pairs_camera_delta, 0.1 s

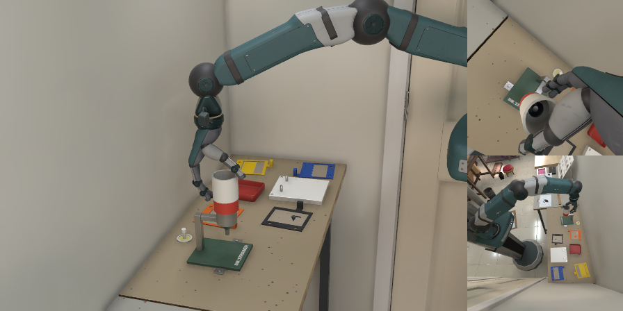R -23 65 1280, 59 81 8, -71 46 54, 87, tips 15 -5 124, 24 98 125, 7 98 125. Camera 743, -4 -92 -39

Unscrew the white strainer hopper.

position x=+1 y=+0 z=+1 rotation rx=+1.2 ry=+26.5 rz=+11.6 grip=-1 index index_x=+0 index_y=+0 index_z=+0 middle middle_x=+0 middle_y=+0 middle_z=+0
